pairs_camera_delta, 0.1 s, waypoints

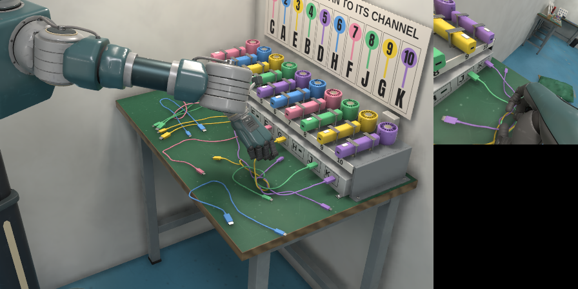R 128 31 1444, 18 72 67, 62 45 -64, 10, tips 17 29 106, 18 65 108, 7 44 74, -10 40 66, -21 39 59. Base. Camera 892, 0 -83 -55

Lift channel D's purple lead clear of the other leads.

position x=-18 y=-6 z=+8 rotation rx=+0.0 ry=-0.8 rz=-0.6 grip=-1 thumb thumb_x=+0 thumb_y=+0 thumb_z=+0 index index_x=+0 index_y=+0 index_z=+0 middle middle_x=+0 middle_y=+0 middle_z=+0 ring ring_x=+0 ring_y=-1 ring_z=-1 little little_x=+0 little_y=+0 little_z=+0 | base forward=+0 left=+0 turn_left=+0.0
